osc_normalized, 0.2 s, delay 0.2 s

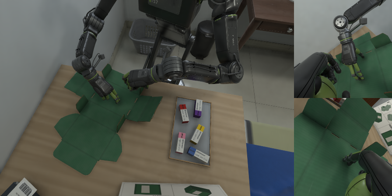R 500 -96 15, 3 3 -100, 14 99 3, 96, tips 15 -12 122, 24 106 124, 6 106 126, -10 40 66, -21 39 60. L 462 53 178, 8 -18 -98, -36 91 -20, 25, tips 17 -19 106, 16 -75 107, 6 -43 74, -10 -40 66, -22 -39 60. Base. Camera 778 271 798, -41 -20 -89, -48 88 2

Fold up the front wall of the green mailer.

[-0.002, 0.000, 0.002, 0.000, 0.000, 0.000, -0.86, 0.000, 0.000, 0.000, 0.000, 0.000, 0.000, 0.000, 0.000, 0.000, 0.000, 0.000, 0.000, 0.000, 0.000, 0.000, -0.081, -0.006, -0.015, 0.017, 0.001, -0.048, 0.46, 0.000, 0.000, 0.000, 0.000, 0.000, 0.000, 0.000, 0.000, 0.000, 0.000, 0.000, 0.000, 0.000, 0.000, 0.000, 0.000, 0.000, 0.000]
